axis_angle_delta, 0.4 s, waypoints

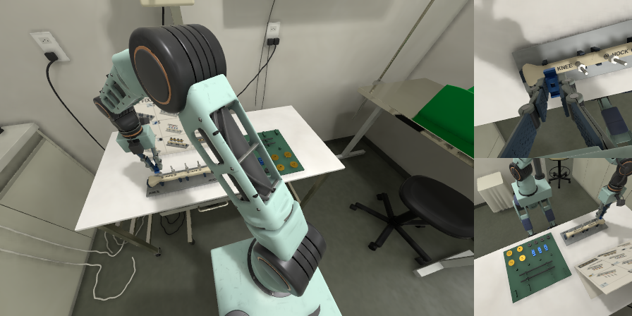R 464 339 902, 0 -1 -100, 0 -100 1, 17. Base. Camera -5 115 1421, 62 -16 -76, -26 -97 0

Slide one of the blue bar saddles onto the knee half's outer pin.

position: 0.0 0.0 -1.1; gripper: 0.0
